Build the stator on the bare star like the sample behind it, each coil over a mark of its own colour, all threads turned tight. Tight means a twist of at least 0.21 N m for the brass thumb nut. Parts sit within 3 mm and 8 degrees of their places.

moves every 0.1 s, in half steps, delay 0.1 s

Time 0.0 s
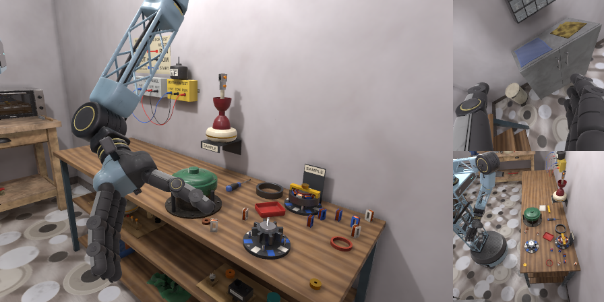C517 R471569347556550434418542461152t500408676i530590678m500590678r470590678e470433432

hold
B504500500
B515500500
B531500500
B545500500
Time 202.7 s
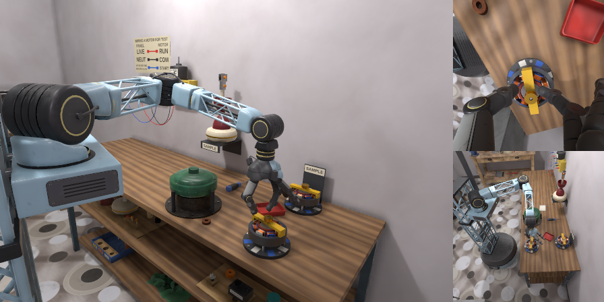C517 R533616459500600500591500542037t500469675i530624658m500529678r470623658e439524523

R488504517500472500500e484502505
R493504508500486500500
hold
hold
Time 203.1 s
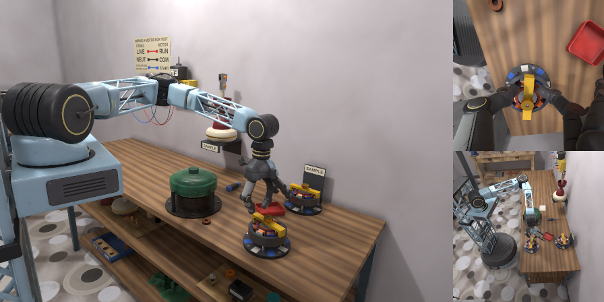C517 R530616463500600500579500561037t500469675i530624657m500529678r470624657e435525525

hold
hold
R500500500
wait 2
R500516500
R499530502
R500536500
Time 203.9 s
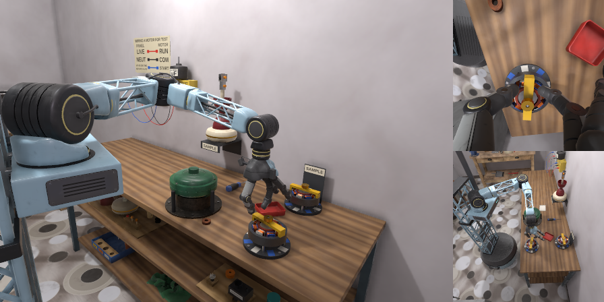C517 R530617463500600500579500561037t500469675i530624657m500529678r470624657e435525525

R498528499t500501500m500499500
R499518497t500504500m500496500
R500510500t500508500m500492500
Rt500506500m500494500
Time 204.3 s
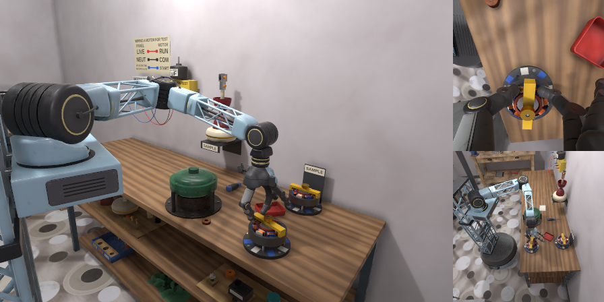C517 R530623463500600500579500561034t500470675i530624657m500528678r470624657e435528525

R500502500t500504499i500499501m500494498r500499501
Rt500508497i500493506m500486495r500493506
R498500499500498500500t500514495i500493506m500478491
R498498499500494500500t500514495i500492506m500478491r500492506
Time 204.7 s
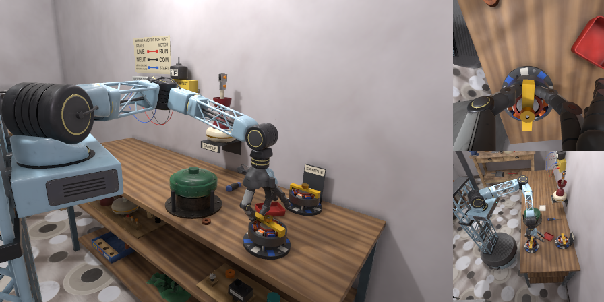C517 R530624463500600500579500561021t500476675i530622659m500520676r470622659e436528525

R497498497500488500500t500515495i500492506r500492506e495506502
R495498496500484500500i500492506m500478492r500492506
R494498494499484502500i500492505r500492505
R494498494499484502500i500492505m500478491r500492505
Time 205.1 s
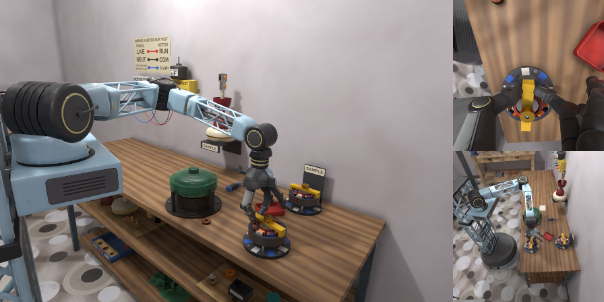C517 R530624463501600500575500567018t500478675i530612667m500519676r470612667e435529525

R496500494500484500500i500492505r500492505
R496500494500484500500i500492505r500492505
R496498494500486500500i500493503r500493504
hold
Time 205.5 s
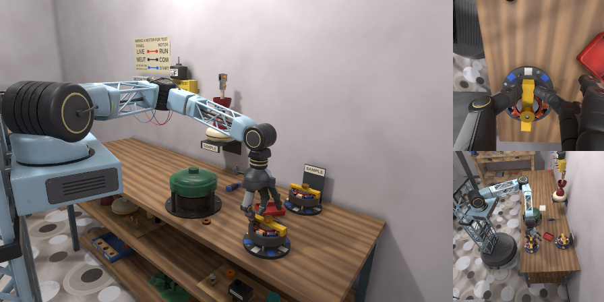C517 R529624462500600500568500574018t500477675i530604672m500519677r470604672e435529525

R498498499500496500500t500511496i500499500m500483493r500499501
Rt500504499i500502499m500494498r500501499
Rt500499500i500503499m500501500r500502499
hold
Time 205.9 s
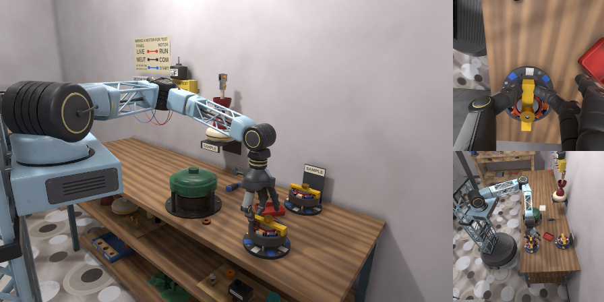C517 R528624461500600500564500577018t500477675i530598675m500519677r470599675e435529525

Rt500499500
Rm500501500
R500496500t500497500m500503500
R500480500t500492500i500508496m500508500r500508495
R506464496500498500500t500491500i500515490m500508500r500514491e503486499
R526460479500488500500t500494500i500515490r500518488e526486492
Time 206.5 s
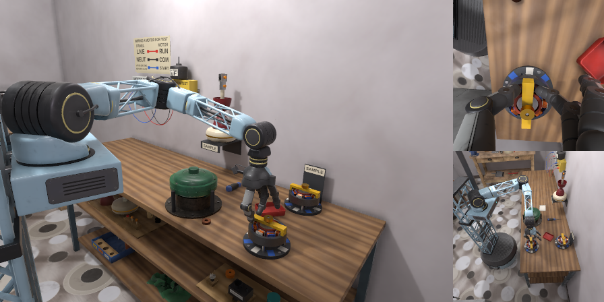C517 R528621461500600500563500577032t500471675i530606671m500526677r470605672e435528525

R547470461500480500500i500512491m500504501r500514490e558494480
R550484458499478502500i500510492r500509492e563496477
R537494466499484502500r500505495e546504484
R518496485i500504496r500504496
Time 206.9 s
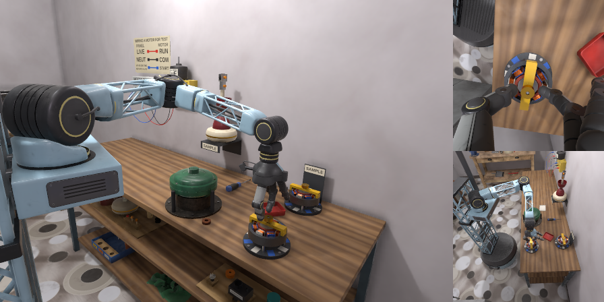C517 R536616454500600500553500585041t500467675i530621660m500531678r470621661e443526522

R506500494i500502498r500505496
hold
Rr500504496
hold
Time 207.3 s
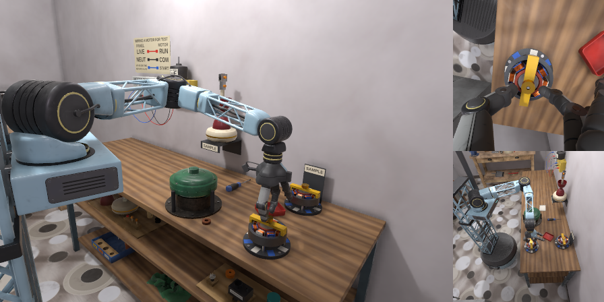C517 R538616453500600500552500586041t500467675i530624657m500531678r470624658e446526521

R500498500500498500500r500501499
hold
hold
hold
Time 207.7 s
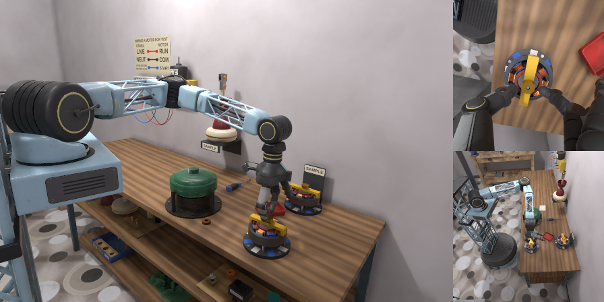C517 R538616453500600500551500586041t500467675i530624657m500531678r470625657e446526521

R501514498500502500500
R501526498500498500500
R501522498500470500500
R500508500500436500500e497512503
R500500500500432500500t500502501m500496500e497512501
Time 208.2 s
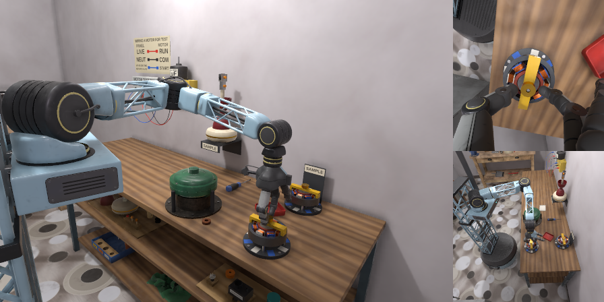C517 R538619453500600500545500589041t500467675i530624657m500531678r470625657e447528521

R500504500500460500500t500506501m500495500
R503506499t500509500m500495500
R501504498t500505500m500495500
Rm500498500
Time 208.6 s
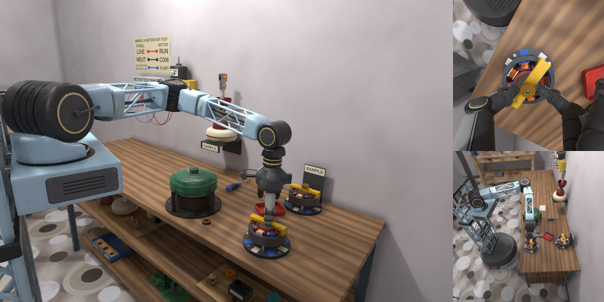C517 R538620453500600500515500599032t500471676i530624657m500527678r470625657e446530521

Rt500504499i500499501m500494498r500498502
Rt500508497i500493506m500487495r500493506
Rm500489496r500493506
Rt500509497i500492506m500488496r500492506
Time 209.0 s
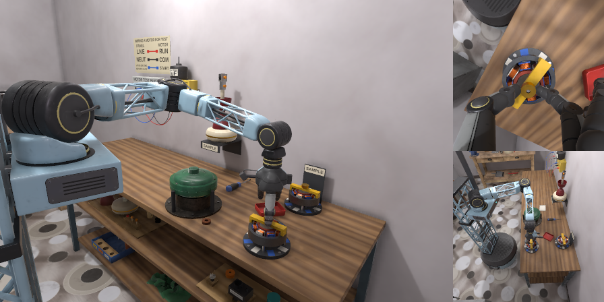C517 R538620453500600500516500599026t500474676i530621660m500523677r470621660e447530521

Ri500492506r500492506
Ri500492506r500492506
Ri500492505r500492505
Ri500492505r500492505
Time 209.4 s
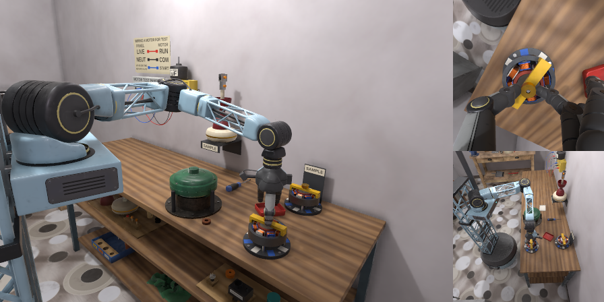C517 R538620453500600500516500599026t500474675i530611668m500523677r470611668e447530521

R500498500500502500500i500492505r500492505
R500498500500522500500i500492505r500492505
R500498500500546500500i500492504r500493503
R500500500500562500500t500509497i500495502m500487496r500496502e499496502
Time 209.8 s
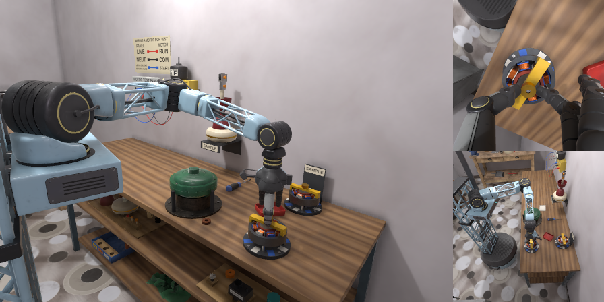C517 R538620453500600500521500598026t500474675i530603673m500523677r470603673e447529521

R500500500501566498500t500511497i500497501m500484495r500497501
R500498500501566498500t500513496i500497501m500482494r500496501
R500498500500566500500t500514495m500480493e503496499
R500498500500564500500t500516494m500478491r500498501
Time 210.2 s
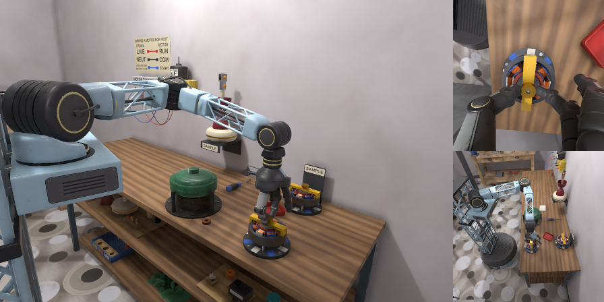C517 R538620453500600500566500575024t500475675i530596676m500522677r470595676e447528521

R500500500500564500500t500516494m500476490
R498498499501566498500e497494501
R500498500501562498500
R500498500500542500500
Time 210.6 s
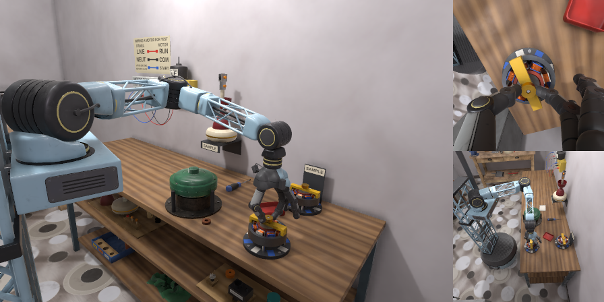C517 R538620453500600500590500544024t500475675i530595676m500522677r470595676e447527521

hold
hold
R498498499500500500500
hold
Rt500509497m500486495
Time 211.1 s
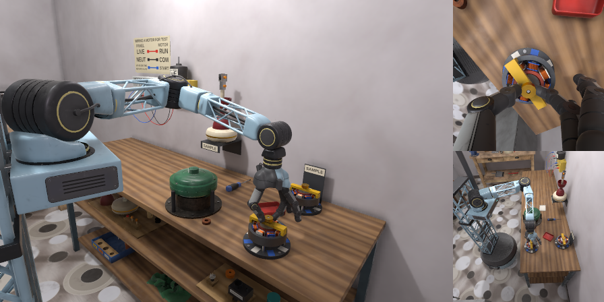C517 R538620453500600500597500526024t500475675i530595676m500522677r470595676e447526521

R498496499500502500500t500501500m500498500
R498496499500504500500t500499500m500501500
Rt500499500
R501498498
R501496498t500499500m500500499
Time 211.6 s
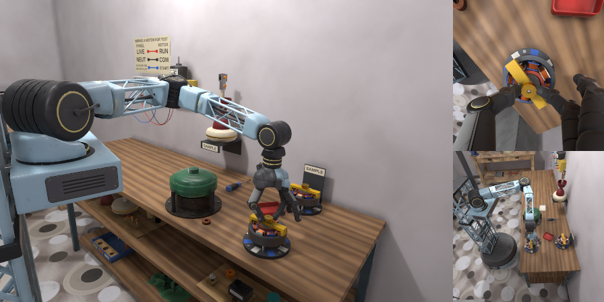C517 R538620453500600500597500524028t500474675i530595676m500525678r470595676e447526521

R500496500500484500500t500495500m500503500e497506501
R500496500500452500500t500492500i500514493m500506500r500515492
R500498500500424500500t500494500i500520489r500520489e497508501
R500498500499412502500t500497500i500519488r500519488
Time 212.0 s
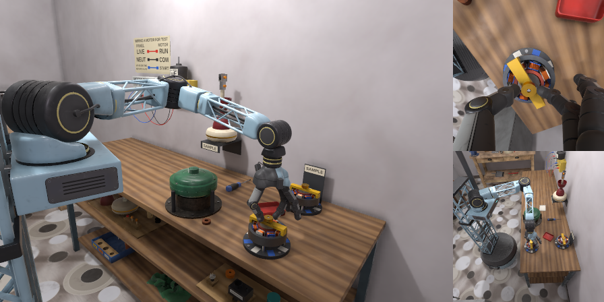C517 R538619453500600500595500532032t500471676i530596676m500527678r470595676e447527521

R500502500499412502500i500515489r500515489e497512503
R499504502500426500500t500503500i500512491m500497500r500512490
R500506500500458500500t500505500m500494500
R500508500m500496500
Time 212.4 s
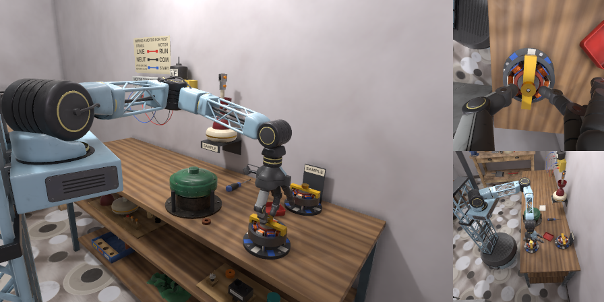C517 R538619453500600500556500583040t500467676i530622660m500531678r470621660e447528521

Rt500504500m500496500
Rt500504500m500496500
Rt500504500m500496500
Rt500502499m500497499r500500501
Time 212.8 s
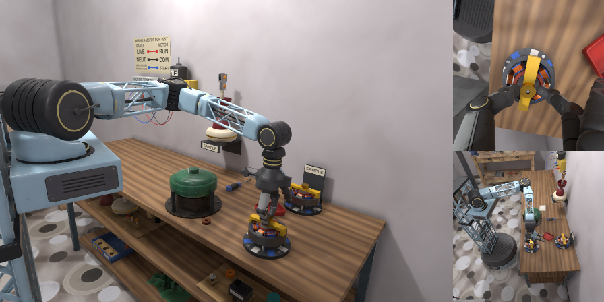C517 R538620453500600500551500586030t500472676i530623659m500525678r470624657e447528521

Rt500507498i500499501m500488496r500496504
Rt500514495i500495504m500479492r500493506
Rt500516494i500492507m500477490r500493506
Rt500517494i500492507m500476490r500492506
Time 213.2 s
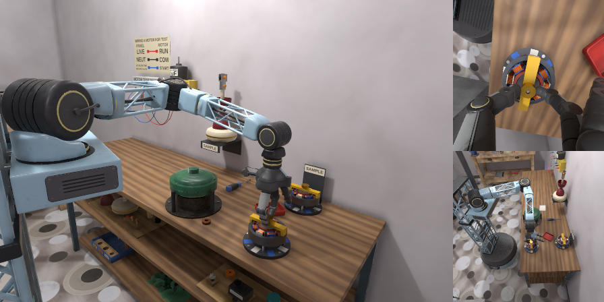C517 R538620453500600500551500586025t500474675i530622660m500522677r470623659e447528521

Ri500492506r500492506
Ri500493505r500492506
R500498500500502500500r500492505
R500498500500518500500r500492505
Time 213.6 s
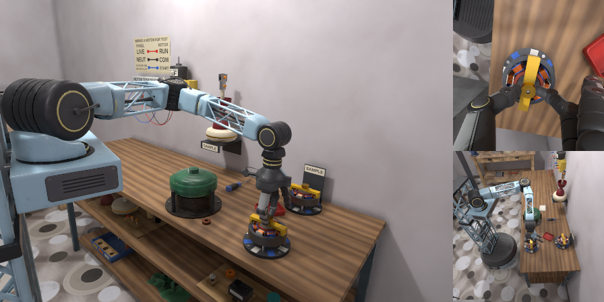C517 R538621453500600500551500586024t500475675i530609670m500522677r470612667e447529521

R500498500500538500500i500501499r500492505
R501498498500550500500r500492504e503498499
R499498497500552500500
R499498497500538500500
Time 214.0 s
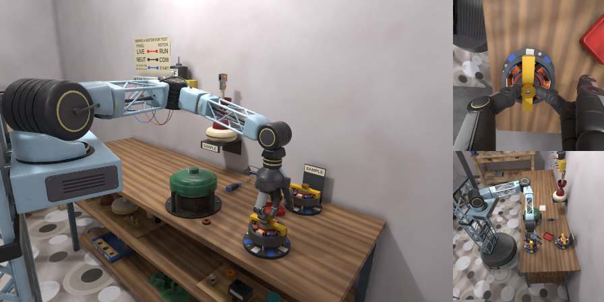C517 R538621453500600500568500573024t500475675i530604673m500522677r470602673e447528521

Rr500496502
hold
hold
R500500500500518500500
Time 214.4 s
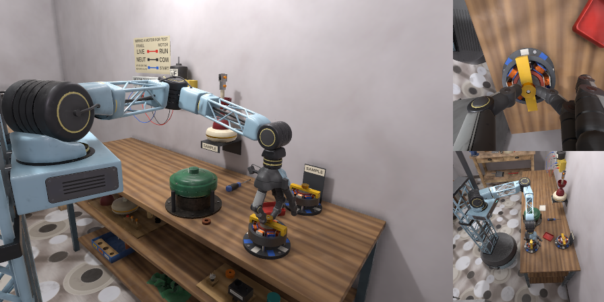C517 R538621453500600500580500560023t500475675i530603673m500522677r470596676e447527521

R501500498500532500500
R499498497500526500500
hold
hold
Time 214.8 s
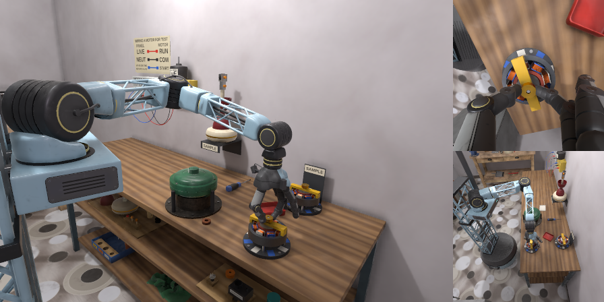C517 R538621453500600500588500548023t500475675i530603673m500522677r470595676e448526520

R499500497500514500500e499508504
R499500497500524500500
R500498500500520500500
hold
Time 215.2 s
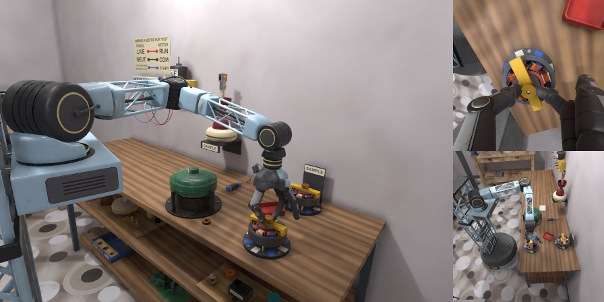C517 R538621453500600500592500539023t500476675i530603673m500522677r470595676e447527521

hold
hold
hold
hold
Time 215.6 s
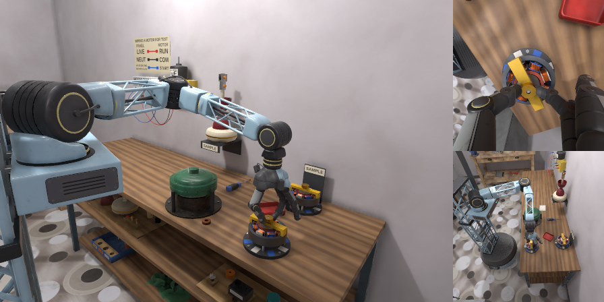C517 R538621453500600500593500536023t500476675i530603673m500522677r470595676e447527520

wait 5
R499498497500502500500t500513495m500479492r500499500
R499496497500504500500t500506498i500502499m500491497
Rt500499500i500501500m500499500r500501500
Rm500500499r500501500
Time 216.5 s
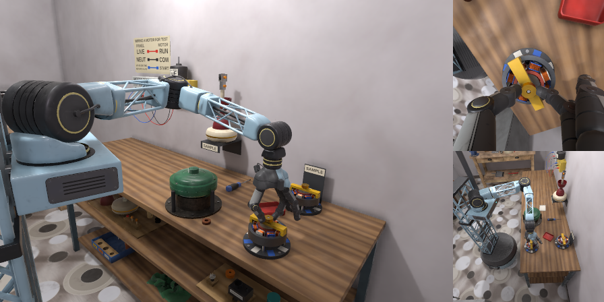C517 R538620453500600500594500535025t500475675i530603673m500523678r470594676e447527520

R500496500t500499500m500500499
R500496500500496500500t500499500i500499501
R500496500500468500500t500497500i500501499m500501500r500503498
R500496500498436499500t500493500i500507496m500506500r500509495e495506502
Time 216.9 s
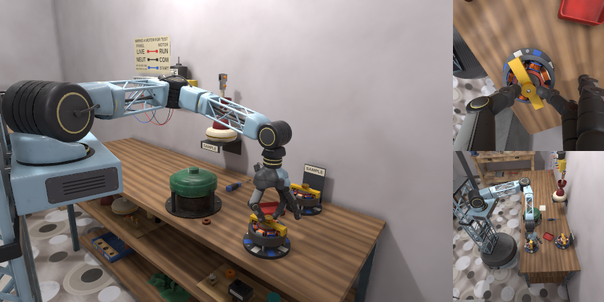C517 R538620453500600500593500537028t500473675i530603673m500525677r470596676e447526520

R500498500497418501500t500494500i500513491m500507500r500517490
R500502500499414502500i500516488m500505500r500519488e500510500
R500506500499428502500t500504501i500515488m500497501r500520485
R500504500500460500500t500504501m500492501
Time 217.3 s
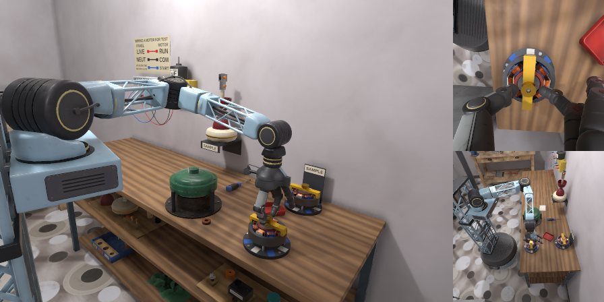C517 R538620453500600500559500581040t500468675i530617663m500531677r470614665e447527521

R499502502t500504500m500495500r500508494
Rt500506500i500502498m500495500
Rt500503499m500497499
Rt500507498i500497503m500489497r500497503
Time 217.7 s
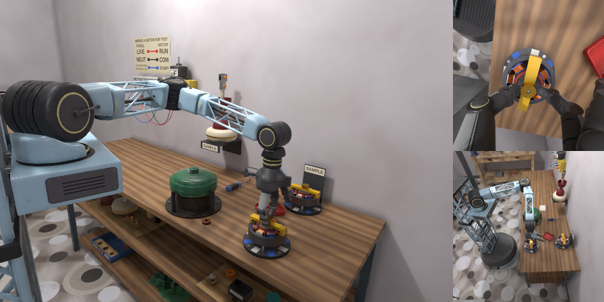C517 R538620453500600500550500587028t500473676i530624657m500524678r470625656e447528521

Rt500512496i500493506m500481493r500494505
Rt500517494m500474490r500491508
Ri500492506m500476490r500492506
Rt500517494i500492506m500476490r500492506
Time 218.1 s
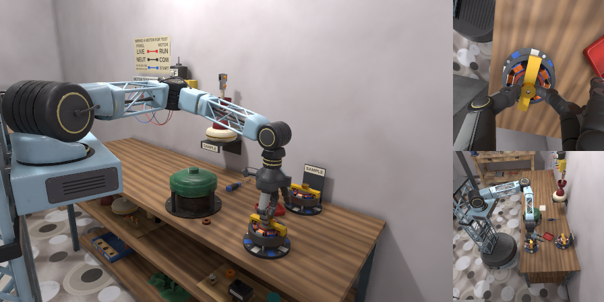C517 R538621453500600500550500587024t500475675i530618663m500522677r470618663e447528521

Rt500516495i500492506m500477491r500492506
Rt500515494i500492505r500492505
Rt500514495i500492505m500478492r500492505
Ri500493504
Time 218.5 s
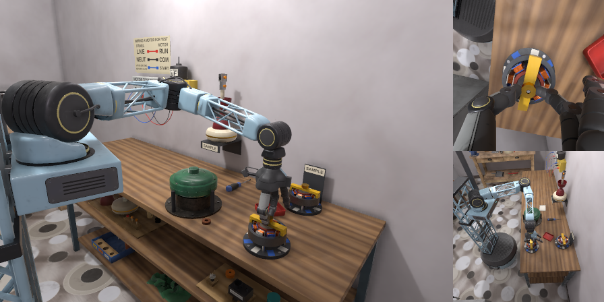C517 R538621453500600500550500587024t500475675i530608670m500522677r470608670e447528521

Ri500493504m500479492r500494503
R500500500500504500500t500513495i500494503
R500500500500522500500i500495502m500480492r500495503
R500498500500534500500i500496502r500495502e500500500
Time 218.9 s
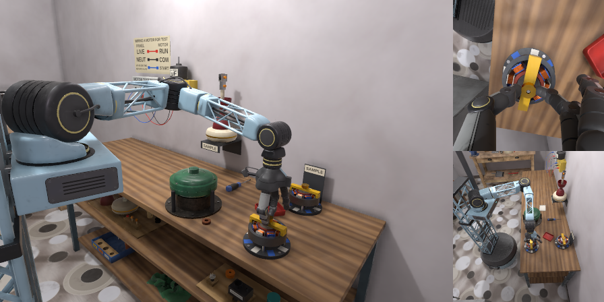C517 R538621453500600500552500586024t500475675i530600674m500522678r470601673e447528521

R500498500500528500500t500513496i500496502
Rm500479492
Rr500498501
hold
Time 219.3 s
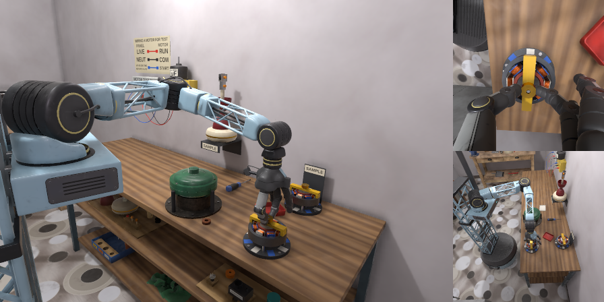C517 R538621453500600500564500577024t500475676i530595676m500522678r470596676e447528521

hold
R498500499500516500500i500499500m500480493
R500500500500530500500
R500500500500526500500
hold
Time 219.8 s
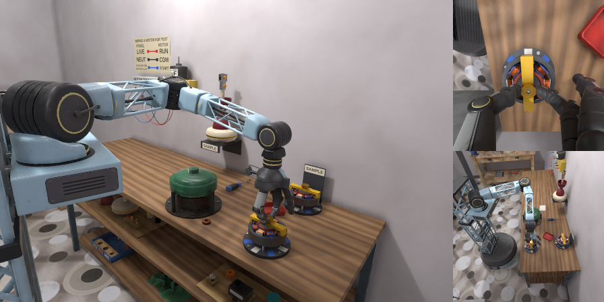C517 R538621453500600500573500569024t500475676i530594677m500522678r470595676e447527521

Rt500512496m500481493
hold
Rm500482493
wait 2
R501500498500528500500e503502499
R501500498500552500500
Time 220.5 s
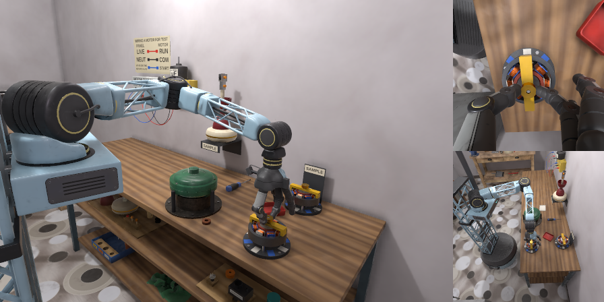C517 R538621453500600500574500568024t500475676i530594676m500522678r470595676e447527521

R501500498500544500500
Rm500480493
hold
Rt500513495m500479492
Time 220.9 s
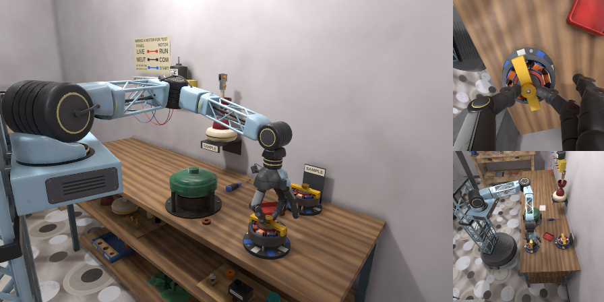C517 R538621453500600500588500548025t500475676i530594676m500523678r470595676e448526520

hold
R498500499500504500500
hold
Rt500514495m500478491
R500500500500502500500t500507498m500488497
R500500500500498500500t500499500m500499500
Rm500501500
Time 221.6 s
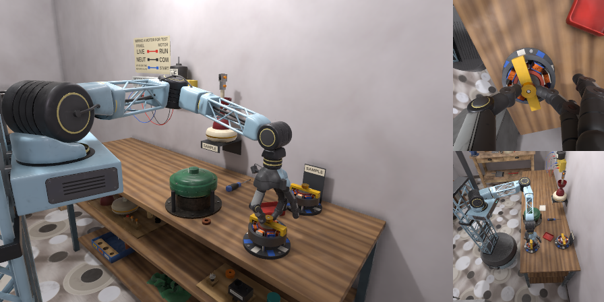C517 R538621453500600500587500548026t500474676i530594676m500523678r470595676e447526520

hold
R500500500500500500500t500499500
Rm500501500
R500488500t500495500i500502499m500505500r500502499
R500468500t500490500i500515492m500509500r500515492e492490504
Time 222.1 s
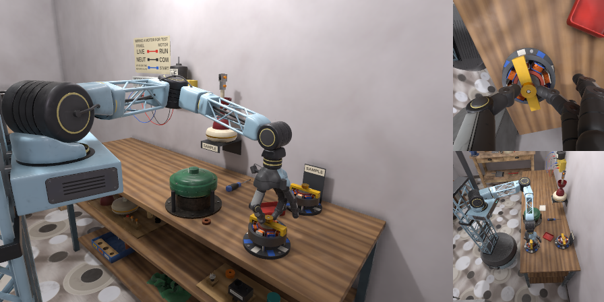C517 R538621453500600500587500550030t500472676i530594676m500526678r470595676e447526520

R500442500t500490500i500520489m500509500r500519489e493474502
R500420500t500494500i500520488r500521486e494458500
R500406500i500515489r500515489e492446499
R500402500i500510492r500511492e492446497
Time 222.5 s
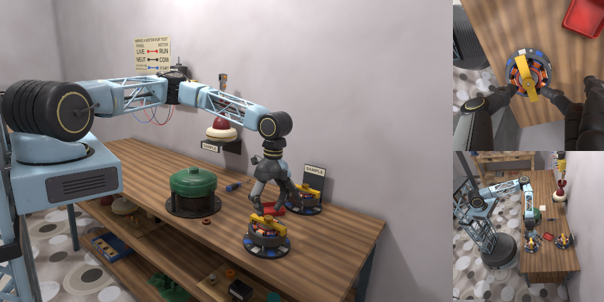C517 R538610453500600500587500550048t500463676i530613666m500535678r470613666e446521521

R497414501i500506494r500506495e492452497
R500434500i500504497e492464499
R500460500
R501484498r500501499
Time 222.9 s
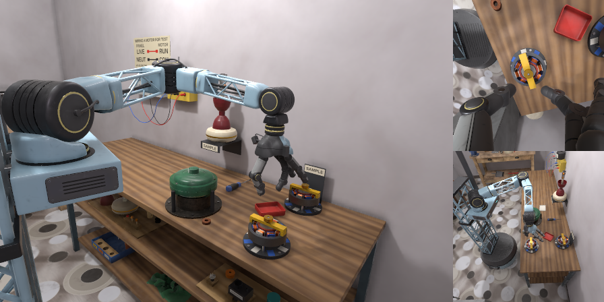C517 R538593453500600500587500550050t500463676i530623658m500536678r470624658e444511520

hold
hold
hold
hold
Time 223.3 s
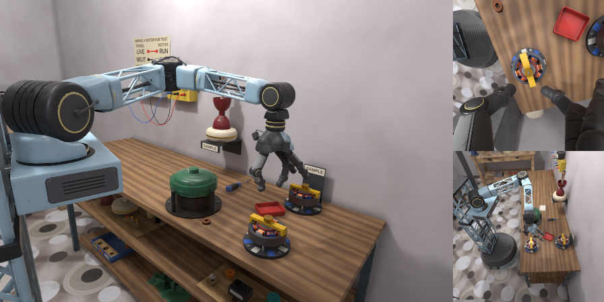C517 R538590453500600500587500550050t500463676i530625657m500536678r470624657e444510520

hold
hold
hold
hold
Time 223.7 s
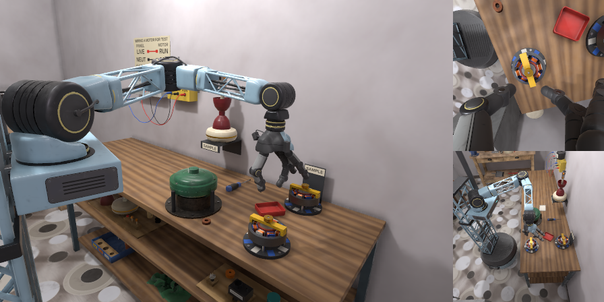C517 R538591453500600500587500549050t500463676i530625657m500536678r470624657e444510520

hold
hold
hold
hold
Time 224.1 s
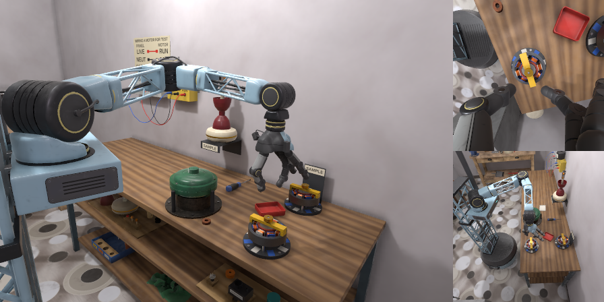C517 R538591453500600500587500549050t500463676i530625657m500536678r470624657e444510520

done
